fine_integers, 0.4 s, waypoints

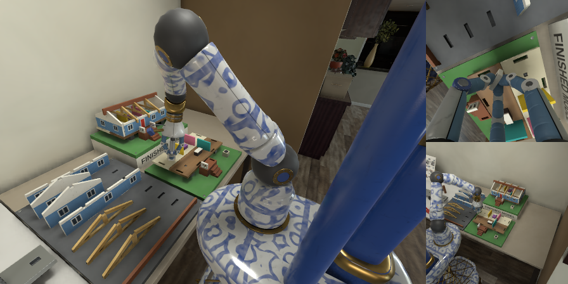R 450 -76 111, 3 12 -99, 60 -80 -7, 1, tips 0 -11 146, 6 5 143, -4 5 143. Base. Camera 27 415 558, 38 -77 -51, -88 -48 7
45018,-7553,11062,-28873,-9544,-1036,135,0,-1092,14591,642,531,14346,-444,512,14337,0,0,0

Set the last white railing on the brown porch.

37377,-16660,10304,-29605,-3052,-758,2382,0,1486,12861,-1875,-1148,12081,2034,-1178,12050,-4,-4,-1
